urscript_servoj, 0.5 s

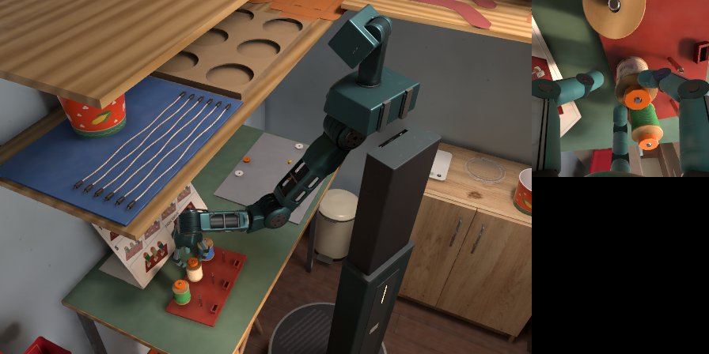R joints -70 34 73 -41 -101 -104, 309 438 980, 0 0 -100, -96 27 0, 46, tips 0 -30 152, 27 16 152, -28 16 152. Torso joints 793. Base. Camera -609 916 2223, 56 -50 -66, -66 -75 1
servoj([-1.2297, 0.6009, 1.2744, -0.7102, -1.7565, -1.8224])
rq_move(175)
set_thumb([0.000, -0.030, 0.152])
set_index([0.027, 0.016, 0.152])
set_middle([-0.028, 0.016, 0.152])
set_torso([0.793])
set_base([0.000, 0.000, 0.0000])

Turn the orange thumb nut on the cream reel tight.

servoj([-1.3131, 0.6094, 1.2621, -0.7214, -1.8037, -1.7542])
rq_move(177)
set_thumb([0.000, -0.031, 0.152])
set_index([0.026, 0.015, 0.152])
set_middle([-0.027, 0.016, 0.152])
set_base([0.000, 0.000, -0.0008])
